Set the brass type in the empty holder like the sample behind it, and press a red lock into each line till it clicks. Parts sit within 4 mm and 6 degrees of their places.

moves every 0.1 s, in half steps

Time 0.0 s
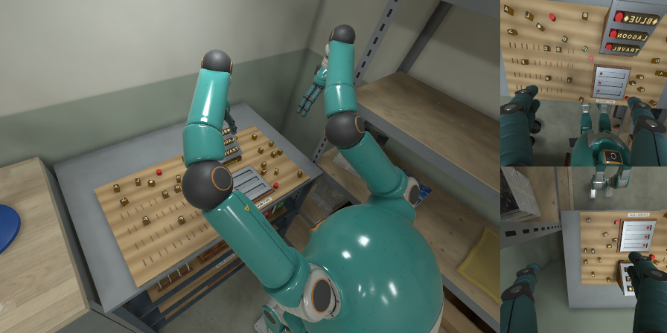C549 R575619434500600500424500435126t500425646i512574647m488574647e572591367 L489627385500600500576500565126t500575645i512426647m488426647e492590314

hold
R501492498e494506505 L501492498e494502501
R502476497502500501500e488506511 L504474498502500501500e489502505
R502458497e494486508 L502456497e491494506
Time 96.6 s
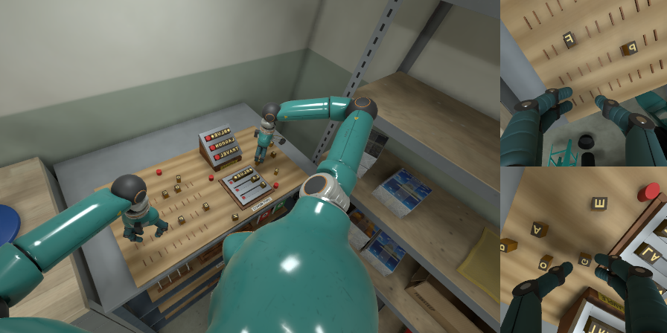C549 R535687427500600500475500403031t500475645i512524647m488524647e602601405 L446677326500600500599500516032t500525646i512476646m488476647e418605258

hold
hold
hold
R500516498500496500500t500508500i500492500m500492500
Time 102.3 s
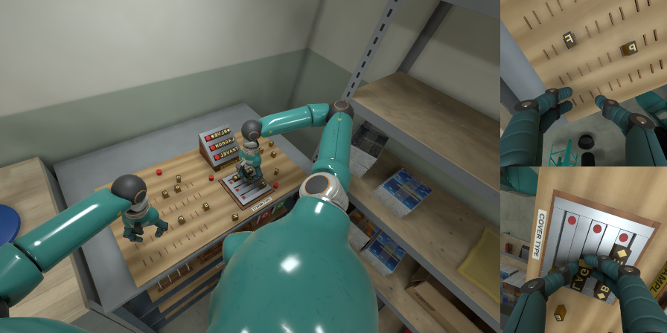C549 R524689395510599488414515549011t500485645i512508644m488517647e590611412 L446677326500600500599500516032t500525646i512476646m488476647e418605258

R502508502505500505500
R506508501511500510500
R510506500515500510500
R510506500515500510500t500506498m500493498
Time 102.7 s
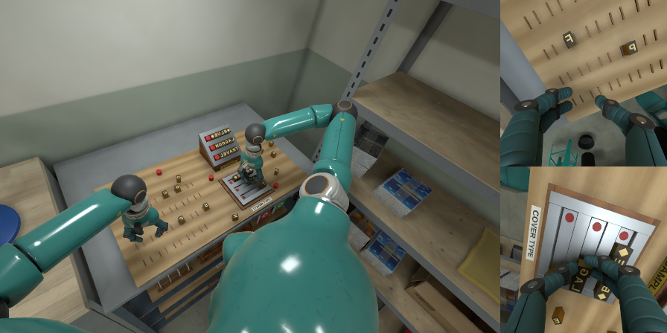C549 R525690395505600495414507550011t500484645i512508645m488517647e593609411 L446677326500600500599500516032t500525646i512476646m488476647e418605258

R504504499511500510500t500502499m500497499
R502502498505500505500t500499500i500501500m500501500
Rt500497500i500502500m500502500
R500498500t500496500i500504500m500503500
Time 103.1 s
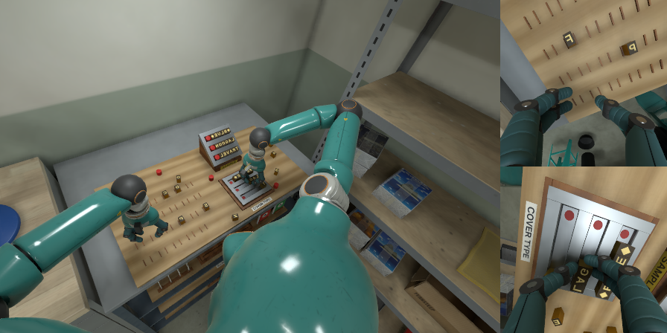C549 R525691395500600500413500550014t500483645i512509644m488518647e595608410 L446677326500600500599500516032t500525646i512476646m488476647e418605258

R500488500500500500500t500496500i500505500m500504500
R498478500t500496500i500508501
R498468498t500495500i500511501m500504499
R494462499i500510501
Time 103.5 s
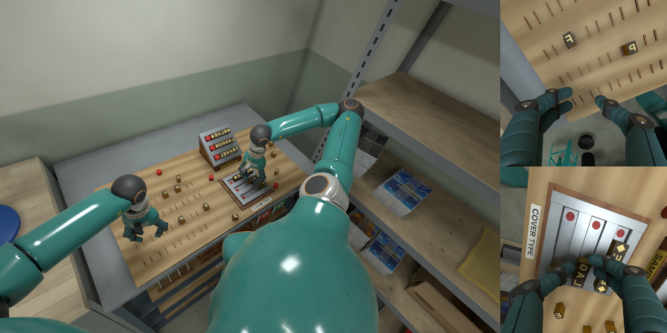C549 R525686395500600500413500550025t500478645i512516645m488522647e596606409 L446677326500600500599500516032t500525646i512476646m488476647e418605258

R468474499500504500500i500507501
R436492498500510500500m500501500
R405500498500514500500i500502501
R385498499500518500500e388554533
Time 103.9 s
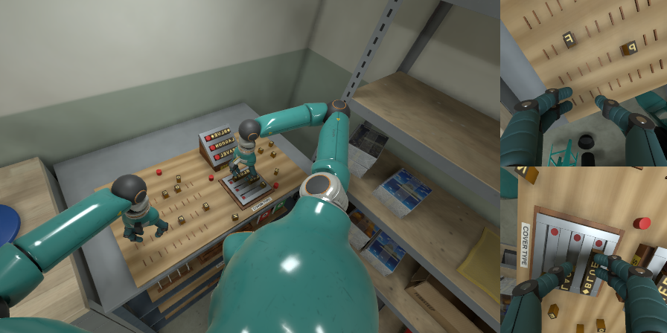C549 R512683395500600500417500555031t500475645i512523646m488524646e584613414 L446677326500600500599500516032t500525646i512476646m488476647e418605258

R381498496500520500500e381546522
R381500496500518502500e383540510
R381500496500518502500e385534499
R381500498502518500500e384526488
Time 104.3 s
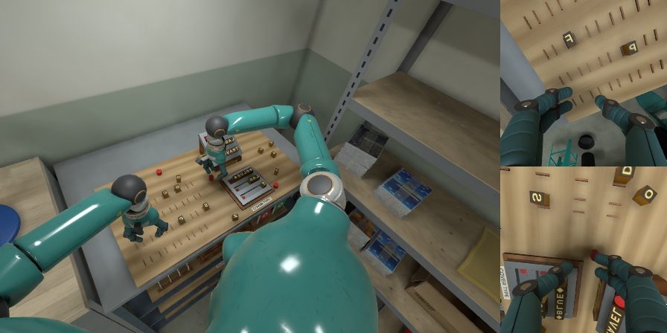C549 R486683394500600499426501567032t500475645i512524647m488524646e557622417 L446677326500600500599500516032t500525646i512476646m488476647e418605258

R381498498502518500500
R385502497500518502500
R393504498500520502500
R409510498502518502500
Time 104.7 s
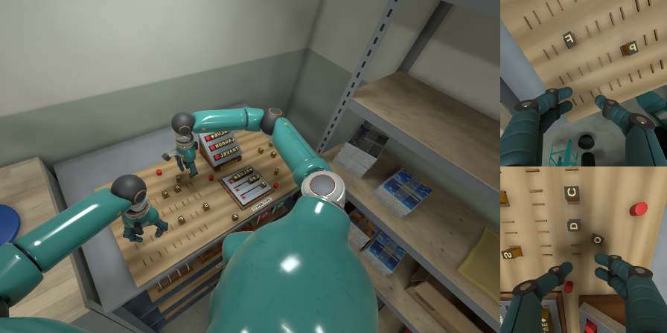C549 R460683393501600499436501577032t500475645i512524647m488524646e533626411 L446677326500600500599500516032t500525646i512476646m488476647e418605258

R439516499502514502500
R470516499500510502500
R490510500500506502500
hold
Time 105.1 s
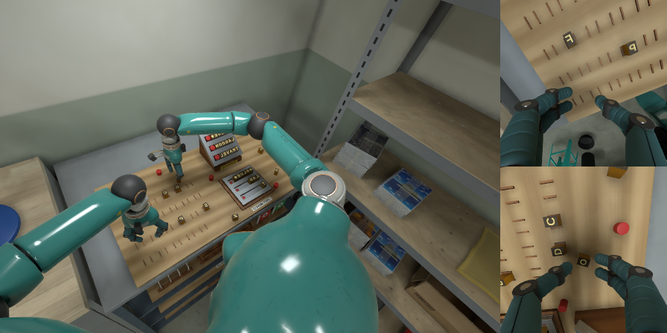C549 R451686393500600499443501582032t500475645i512524647m488524646e525628407 L446677326500600500599500516032t500525646i512476646m488476647e418605258

R500500500502500500500
hold
R500502500t500503500i500496500m500497500
R500518498500498500500t500511500i500489500m500489500
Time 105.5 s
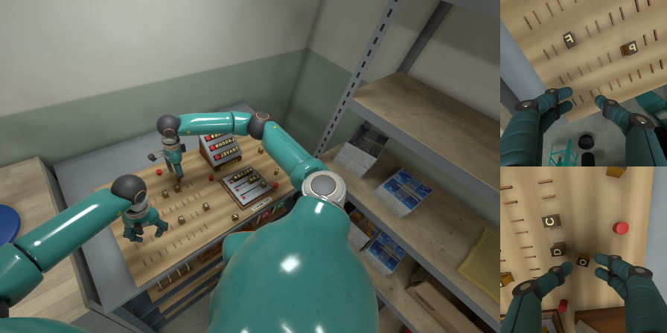C549 R451686393500600500443500582031t500476645i512523647m488524646e525628407 L446677326500600500599500516032t500525646i512476646m488476647e418605258

R500532498500496500500t500503500i500498500m500498500
R500534498t500501500i500498500m500498500
R500526498t500504500i500495500m500495500
R500514500t500504500i500495500m500496500
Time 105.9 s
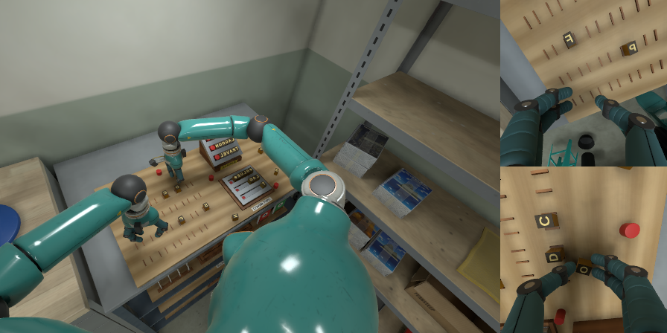C549 R451693392500600500441500581021t500481645i512518647m488519646e525631407 L446677326500600500599500516032t500525646i512476646m488476647e418605258

Ri500495500m500495500
Rt500501499i500499499m500499499
Rt500504498i500498498m500496498
Rt500508497i500496498m500494498
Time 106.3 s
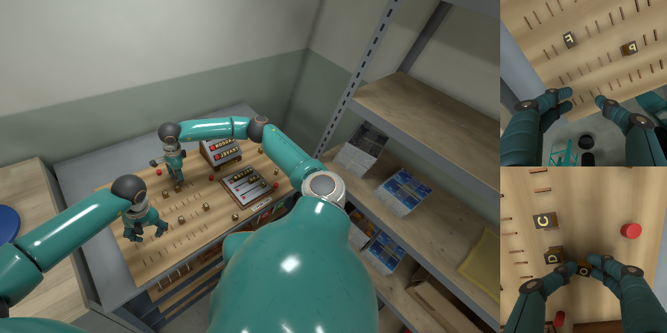C549 R451693392500600500441500581015t500483645i512513645m488517646e525631407 L446677326500600500599500516032t500525646i512476646m488476647e418605258

hold
Ri500497499m500493498
R500498500i500497500m500492498
R500488500m500491497
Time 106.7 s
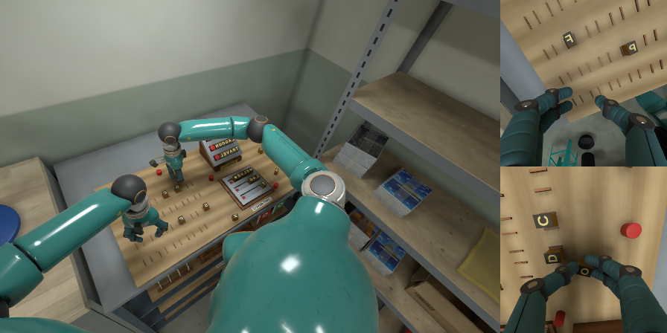C549 R451693392500600500441500581012t500485645i512509645m488518647e525631407 L446677326500600500599500516032t500525646i512476646m488476647e418605258

R502476500t500506498
R508460499m500490497
R522452499498498500500
R557454499496494499500
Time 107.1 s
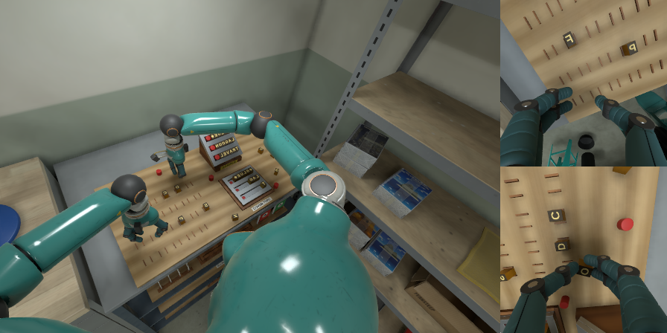C549 R455684392500600499440500580011t500485645i512508645m488518647e528627408 L446677326500600500599500516032t500525646i512476646m488476647e418605258

R593462498496490497500
R613478499495486495500
R617492500493480495500
R619500500493478495500
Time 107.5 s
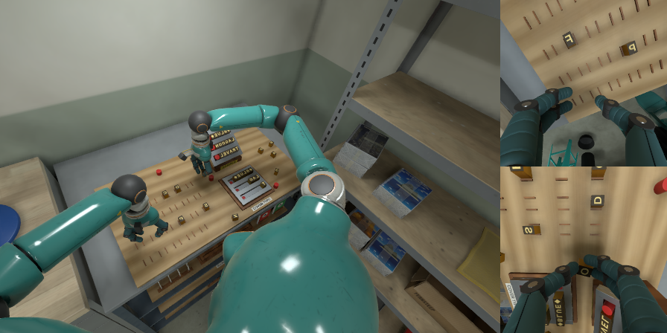C549 R480680393503600496431505572011t500485645i512508645m488517647e548623415 L446677326500600500599500516032t500525646i512476646m488476647e418605258

R619500500493480495500
R619500500493480495500
R617502500491480495500
R611502499491480495500
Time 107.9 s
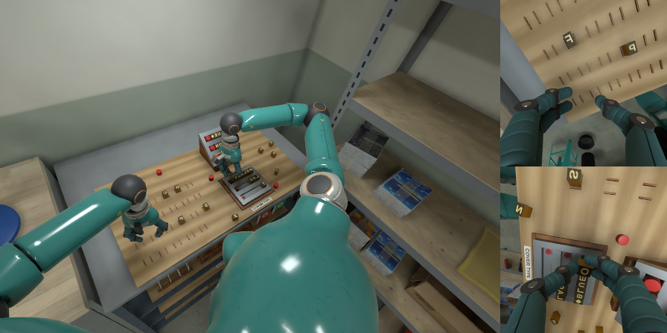C549 R506680393507599491421511560011t500485645i512508645m488517647e572618417 L446677326500600500599500516032t500525646i512476646m488476647e418605258

R599504499492480497500
R571508499494482497500
R542514500494488497500
R518526501496494497500
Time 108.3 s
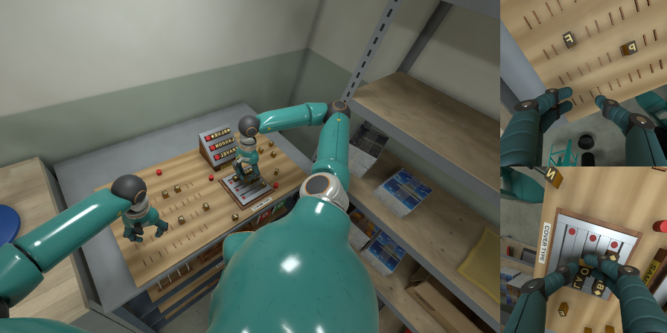C549 R520683392509599487415515551011t500485645i512508645m488517647e587612413 L446677326500600500599500516032t500525646i512476646m488476647e418605258

R504536501
R500526500
R500508502
hold
hold
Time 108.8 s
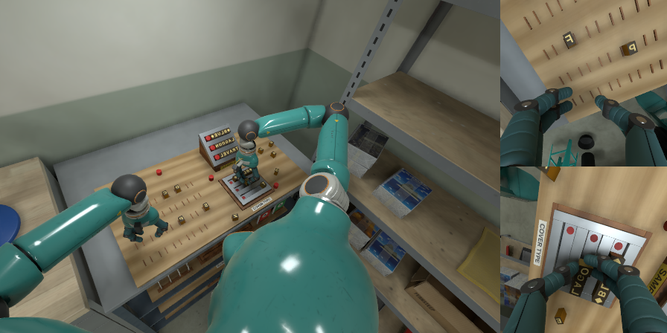C549 R520687392510599487415515550011t500485645i512508645m488517647e587614413 L446677326500600500599500516032t500525646i512476646m488476647e418605258

R500504502
R502508502500498500500i500499499m500489496
R499508504e494500501
R497508506e496496501
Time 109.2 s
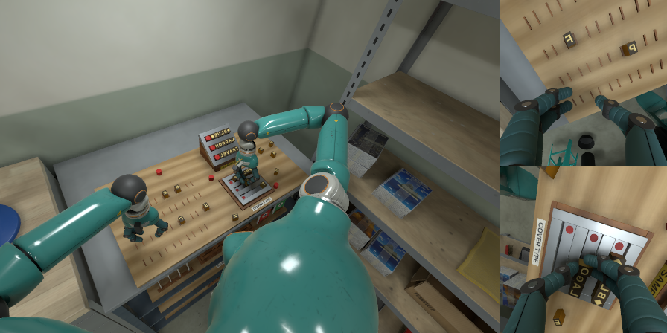C549 R520688393510599487414515549011t500485645i512508644m488517647e587614414 L446677326500600500599500516032t500525646i512476646m488476647e418605258

R501508504505500505500
R506506501513500510500
R510508500515500510500
R508506499515500510500t500505498m500493497
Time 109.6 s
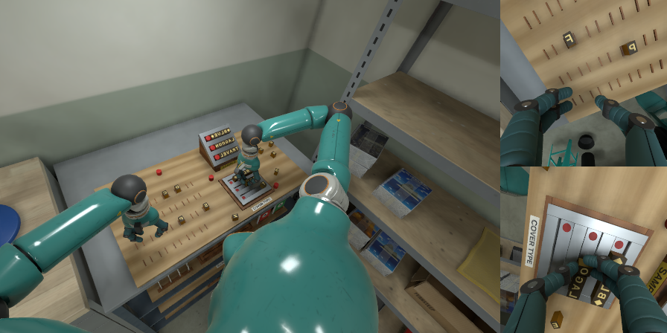C549 R521690393505600494414507550011t500484645i512507644m488517647e590612412 L446677326500600500599500516032t500525646i512476646m488476647e418605258

R506504499511500508500t500502499m500497499
R502502498505500505500t500499500i500501500m500501500
R500502500502500502500t500498500i500502500m500502500
R500498500t500497500i500504500m500503500
